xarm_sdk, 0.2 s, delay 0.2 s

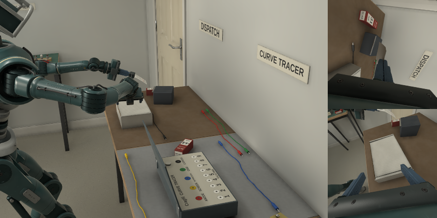R 544 -110 151, 27 72 -64, 93 -36 -1, 100. L 703 212 177, 88 -33 -35, 33 -12 94, 0. Base. Camera -115 -1625 785, 45 81 -38, 87 -50 -3
right.set_servo_cartesian([544.2, -109.8, 150.7, -179.5, -50.3, 68.6])
right.set_gripper_position(771)
left.set_servo_cartesian([703.0, 212.1, 177.0, 110.4, 0.0, 69.1])
left.set_gripper_position(0)
base.move(0.0, 0.0, 0.0)

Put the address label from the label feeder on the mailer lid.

right.set_servo_cartesian([544.2, -110.2, 150.6, -179.4, -50.3, 68.6])
left.set_servo_cartesian([703.1, 211.8, 177.0, 110.5, 0.0, 69.1])
base.move(-17.2, -65.8, 5.8)
